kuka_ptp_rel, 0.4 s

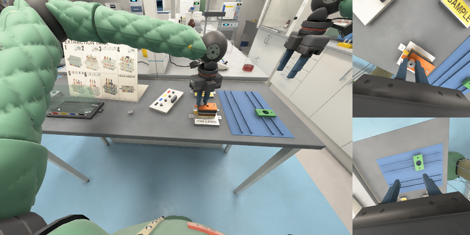R joints -40 115 58 116 -67 95 -44, 630 -394 200, 0 0 -100, -100 0 0, 60. L joints 112 23 -98 120 -73 81 -66, 561 -78 84, 1 0 -100, 35 -94 0, 20. Torso joints 490. Base. Camera 144 2 390, 72 5 -69, 7 -100 0

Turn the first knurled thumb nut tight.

R: PTP_REL {A1 -0.03, A2 0.01, A3 -0.02, A4 0.07, A5 -0.04, A6 -0.06, A7 0.06}
L: PTP_REL {A1 -4.28, A2 0.46, A3 4.22, A4 0.10, A5 -2.31, A6 3.99, A7 -46.77}
L: GRIP(13.7)
SET_torso({t1 0.9})
